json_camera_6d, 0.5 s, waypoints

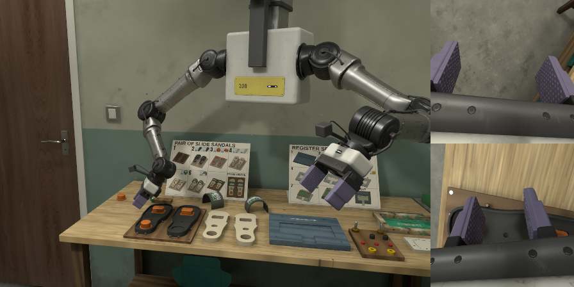R -311 235 1297, -61 79 3, -18 -18 97, 49. L 221 100 670, -63 77 1, -21 -18 96, 94. Base. Camera 576, 1 -98 -19
{"right": {"position": [-0.311, 0.235, 1.297], "rotation": [-0.770, -0.587, -0.251, -0.178, -0.179, 0.967], "gripper": 0.049}, "left": {"position": [0.221, 0.100, 0.670], "rotation": [-0.744, -0.605, -0.283, -0.214, -0.185, 0.959], "gripper": 0.094}, "base": [0.000, 0.000, 0.000]}

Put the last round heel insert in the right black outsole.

{"right": {"position": [-0.408, 0.214, 1.473], "rotation": [-0.741, -0.656, 0.143, 0.338, -0.180, 0.924], "gripper": 0.052}, "left": {"position": [0.221, 0.100, 0.670], "rotation": [-0.745, -0.605, -0.283, -0.214, -0.184, 0.959], "gripper": 0.094}, "base": [0.000, 0.000, 0.000]}
